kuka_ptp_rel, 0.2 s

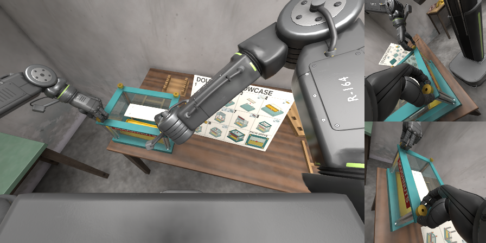R joints 108 5 -121 128 45 -63 111, 361 72 210, 0 0 -100, 87 49 0, 20, tips 10 22 105, 20 56 105, 4 53 105, -8 35 48, -18 35 43. L joints 64 77 -75 98 120 -76 -85, 416 334 209, -1 0 -100, 15 99 0, 21, tips 13 -21 104, 20 -54 105, 5 -56 105, -8 -34 48, -19 -35 44. Torso joints 792. Base. Head 0 58. Camera 123 3 667, 52 0 -85, 0 -100 0

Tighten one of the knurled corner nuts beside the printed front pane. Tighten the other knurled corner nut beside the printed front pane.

R: PTP_REL {A1 2.88, A2 3.23, A3 -3.99, A4 -2.07, A5 -1.71, A6 18.90, A7 -17.04}
R: GRIP(24.5)
R: SET_thumb({thumb_x -0.5, thumb_y -2.5, thumb_z 0.1})
R: SET_index({index_x 0.1, index_y 1.1, index_z 0.1})
R: SET_middle({middle_x -0.5, middle_y 1.2, middle_z 0.0})
L: PTP_REL {A1 -1.86, A2 6.10, A3 -0.73, A4 7.58, A5 -4.89, A6 14.95, A7 19.94}
L: GRIP(25.2)
L: SET_thumb({thumb_x 0.0, thumb_y 3.1, thumb_z 0.3})
L: SET_index({index_x -0.1, index_y -1.4, index_z 0.4})
L: SET_middle({middle_x 0.0, middle_y -1.4, middle_z 0.3})
